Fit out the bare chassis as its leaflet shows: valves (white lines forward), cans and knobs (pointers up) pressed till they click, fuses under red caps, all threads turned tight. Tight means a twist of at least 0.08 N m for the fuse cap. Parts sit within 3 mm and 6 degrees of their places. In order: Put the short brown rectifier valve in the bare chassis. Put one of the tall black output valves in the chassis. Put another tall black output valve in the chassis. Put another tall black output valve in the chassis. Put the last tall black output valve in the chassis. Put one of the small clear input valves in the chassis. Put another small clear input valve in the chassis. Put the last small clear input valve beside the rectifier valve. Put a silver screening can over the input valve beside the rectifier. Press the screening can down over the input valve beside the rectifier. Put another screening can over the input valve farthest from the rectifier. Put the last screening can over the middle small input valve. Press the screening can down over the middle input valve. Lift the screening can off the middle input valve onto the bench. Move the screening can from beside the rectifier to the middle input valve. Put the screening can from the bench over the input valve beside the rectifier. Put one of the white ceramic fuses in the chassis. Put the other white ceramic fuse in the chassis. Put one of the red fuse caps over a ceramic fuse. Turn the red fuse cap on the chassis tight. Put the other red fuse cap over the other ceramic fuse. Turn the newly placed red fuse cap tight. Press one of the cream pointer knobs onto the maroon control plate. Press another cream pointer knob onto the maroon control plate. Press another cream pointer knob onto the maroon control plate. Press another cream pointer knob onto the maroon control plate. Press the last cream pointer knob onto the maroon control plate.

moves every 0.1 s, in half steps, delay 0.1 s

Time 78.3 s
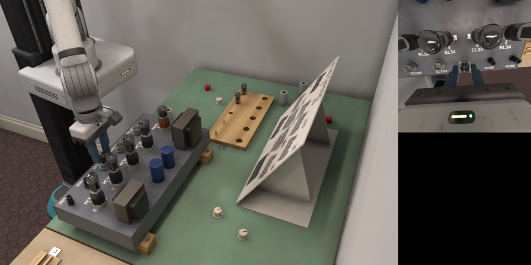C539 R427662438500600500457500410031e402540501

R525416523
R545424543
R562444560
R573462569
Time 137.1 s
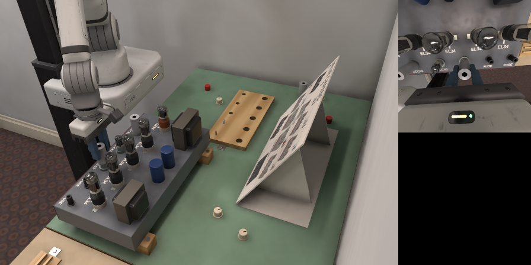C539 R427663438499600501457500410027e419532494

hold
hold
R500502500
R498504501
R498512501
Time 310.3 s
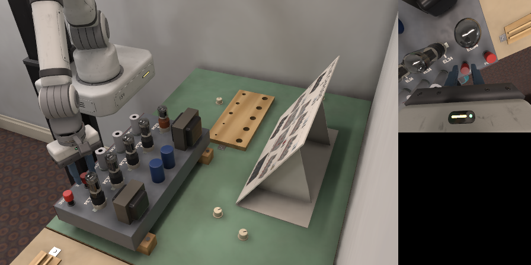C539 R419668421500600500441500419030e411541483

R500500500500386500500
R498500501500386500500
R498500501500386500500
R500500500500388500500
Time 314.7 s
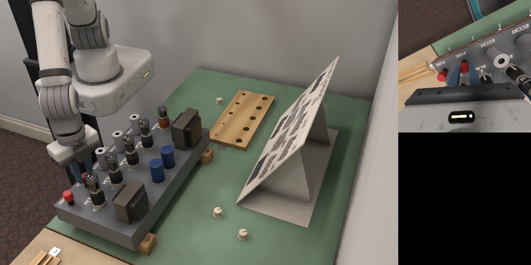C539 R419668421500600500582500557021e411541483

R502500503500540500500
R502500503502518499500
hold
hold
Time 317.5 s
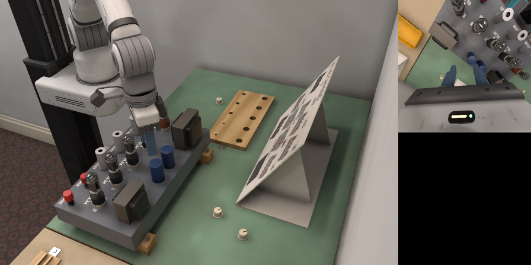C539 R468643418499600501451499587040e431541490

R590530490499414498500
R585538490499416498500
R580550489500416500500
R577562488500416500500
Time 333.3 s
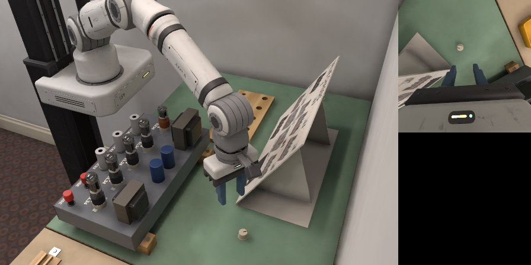C539 R507661400500600499407500463040e455572471

R435432535503584501500
R435450535503580501500
R445480529501566502500
R463510520500554500500
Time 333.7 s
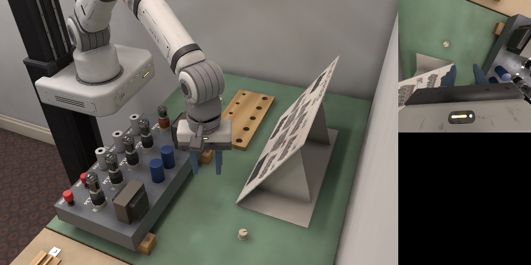C539 R493650408500600500402500518040e446557478

R490544504500556500500
R514566489501566502500
R538582477501576502500
R551586471500582500500
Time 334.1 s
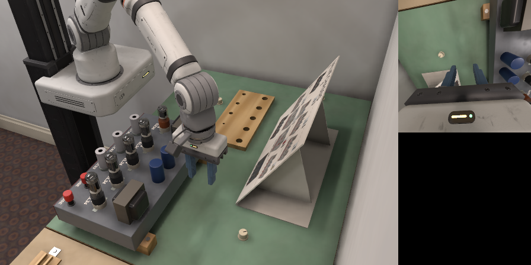C539 R495662406499600500420499561040e449563474

R560588468499584498500
R565586465499582498500
R567586464500574500500
R562582467500560500500
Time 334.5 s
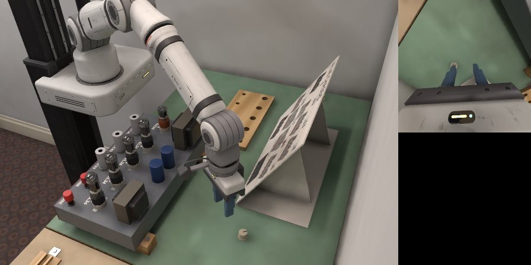C539 R508680399499600501467499594040e458585466

R550574474497536499500
R536562483497514499500
R520544490
R507528496499500498460
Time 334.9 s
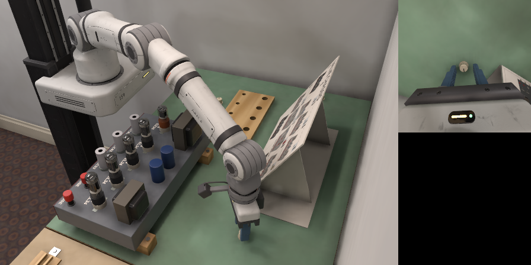C539 R517694395499600500483499599040e463604463

R499512498
hold
hold
hold
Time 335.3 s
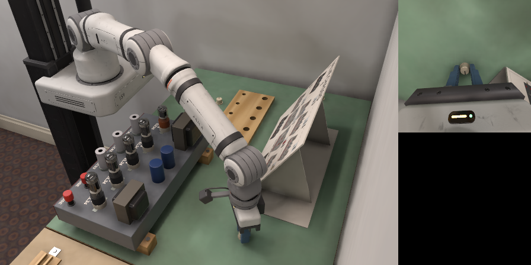C539 R516696394500600500483500599020e463605463

hold
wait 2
R496486498502500499500
R489470493503500498500
R467452480506502491500
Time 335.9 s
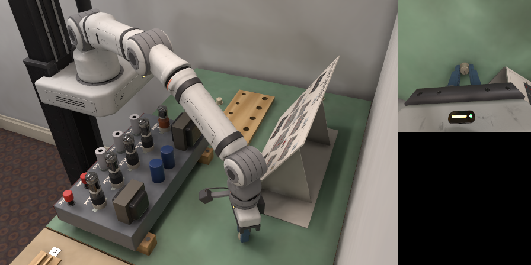C539 R516694394500600501483499599020e462603463

R446440470509502488500
R432430457508500483500
R425430454507500481500
R420436450505500481500
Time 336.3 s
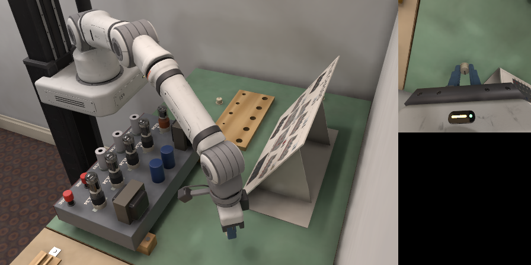C539 R505681387510599506483496598020e451594458

R416444451500498481500
R412450448497498483500
R407454451494498483500
R402462455494496483500
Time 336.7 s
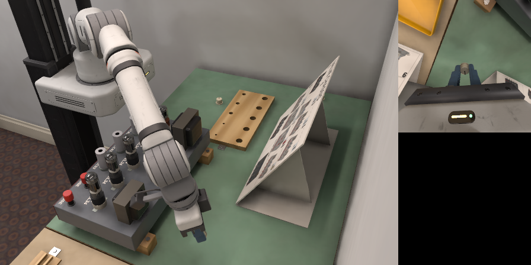C539 R487670377523597506482498598020e437586455

R397468462494496483500
R396474472496496482500
R392478484496498479500
R391480499500498477500
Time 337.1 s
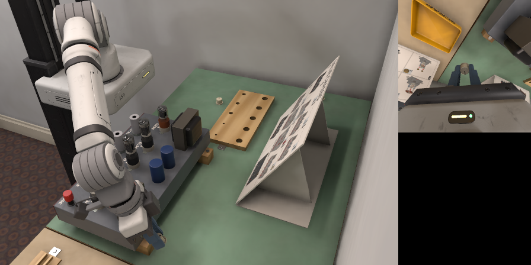C539 R465663369536593503479505598020e422579453

R392482515503498475500
R397484535506498471500
R404482550507500465500
R410482564508502463500
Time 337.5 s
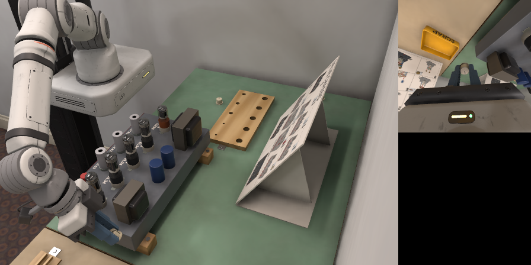C539 R443660374554584505480507598020e405572456

R418482573509504461500
R424482579508504460500
R427484584507506461500
R432492588505510462500
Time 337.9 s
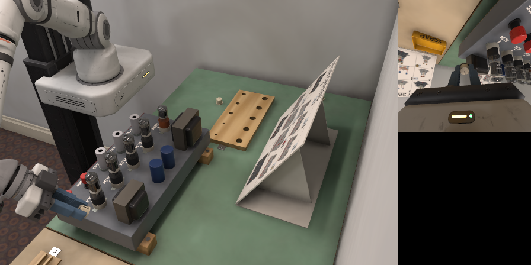C539 R426656389576565507485507599020e390565461

R436498591503512463500
R439510591502514466500
R443522591502516468500
R450534591503518470500
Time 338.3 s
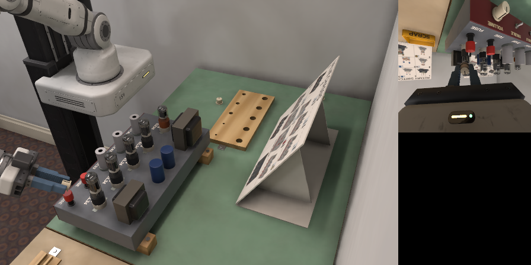C539 R413657408590543499497508600020e376562467

R459544591503520470500
R471556586503522470500
R482564581503526470500
R494570574503532467500
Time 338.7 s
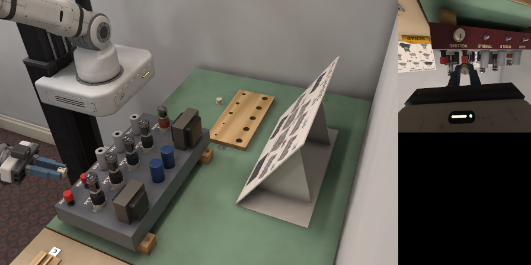C539 R405667427596522484515506599020e362570467

R503570566503536467500
R509560549503532475500
R512544530503524482500
R516524514503514489500
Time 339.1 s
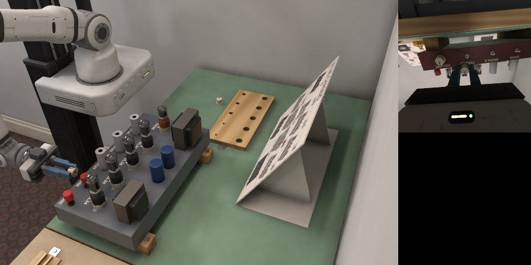C539 R405680439592502461539498592020e352588464

R516510500
hold
hold
R500500500
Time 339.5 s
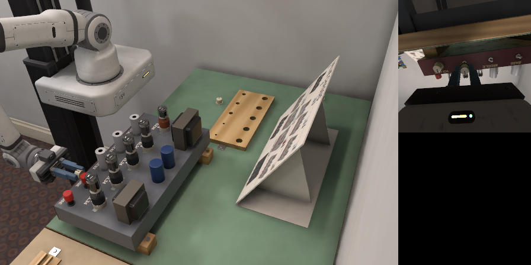C539 R408682439591500458542496590020e353590462

hold
hold
R506500499
R511500495
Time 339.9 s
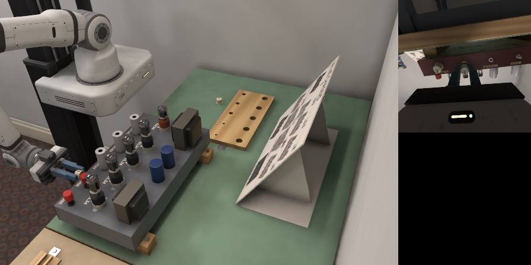C539 R408682439591500458542496591020e353590462

R515500493
R516500492
R518498491
R518498491
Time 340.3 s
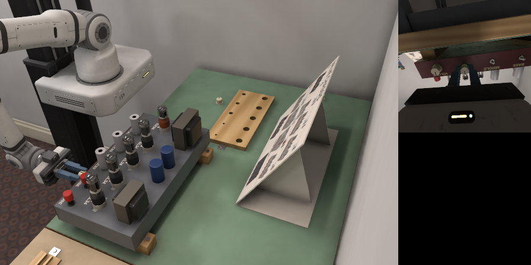C539 R411682437591500458542496590020e356590460

R516500492
R513500494
R513500494
R516500492
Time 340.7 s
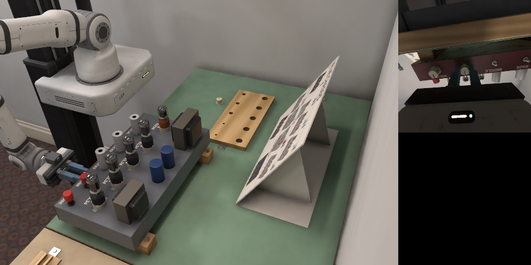C539 R413682436591500457542496590020e358590459

R520500490
R526500489
R531500486
R533500485500500500500
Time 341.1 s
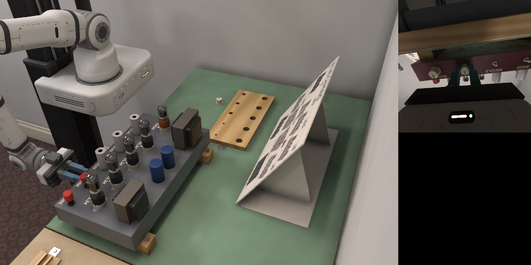C539 R414682436590500457543496590020e359590458

R531500486
hold
hold
R516500492
R506500499
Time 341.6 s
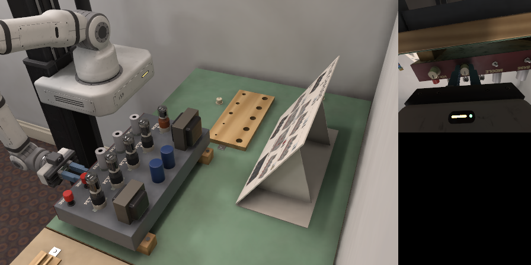C539 R414682436590500457543496590020e359590458

R500500500
R497500502
hold
R495500503
hold
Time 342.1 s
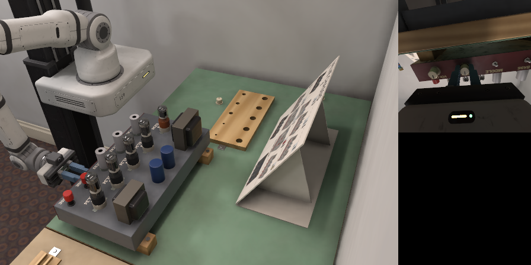C539 R414682436590500457543496590020e359590459

hold
R495500503500500500516
hold
hold
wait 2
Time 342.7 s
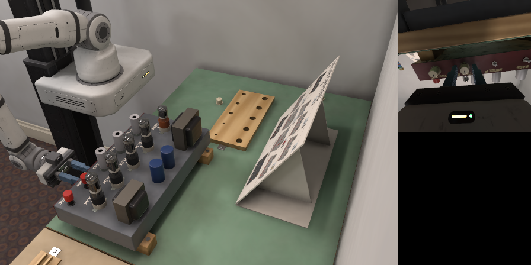C539 R413682436590500457543496590036e358590459

hold
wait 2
R490498506
R480494517499496503504
R480480533496488512500
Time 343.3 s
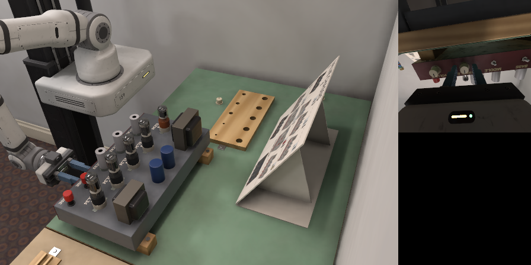C539 R411682438591500458542496591036e356589460

R490466548489480521500
R508448567481466530500
R526438580477454535500
R546436582472444538500
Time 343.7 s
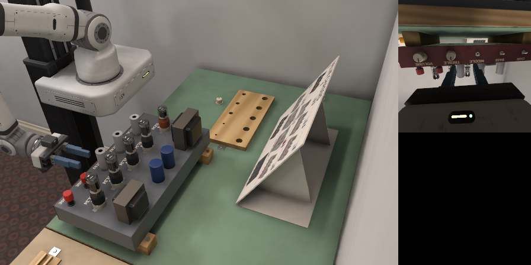C539 R412672451596515478520514597040e358571469

R561440580468436536500
R572446575465430531500
R577452572465428526500
R581458568464426522500
